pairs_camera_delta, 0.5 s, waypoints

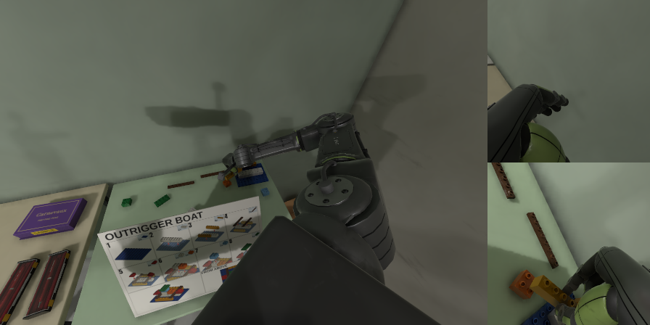R -50 45 805, 16 57 81, -68 -53 50, 3, tips 15 34 124, 16 59 125, 7 45 62, -10 43 56, -22 41 51. L -528 -16 200, 23 -39 89, 97 14 -19, 96, tips 15 12 123, 21 -106 124, 4 -106 125, -13 -107 122, -28 -104 102. Base. Head -50 46. Camera 689, 0 -69 -72

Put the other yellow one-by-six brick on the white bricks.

R: position x=+94 y=+14 z=+9 rotation rx=+0.2 ry=+18.0 rz=+18.9 grip=-3 thumb thumb_x=+1 thumb_y=+13 thumb_z=-4 index index_x=+2 index_y=-12 index_z=-4 middle middle_x=+0 middle_y=+0 middle_z=+0 ring ring_x=+0 ring_y=-1 ring_z=+0 little little_x=+1 little_y=-1 little_z=+1 | L: position x=-1 y=+1 z=+0 rotation rx=+0.1 ry=+0.0 rz=+0.0 | base forward=-1 left=+0 turn_left=+0.0 | head pan=+0.7 tilt=+0.0
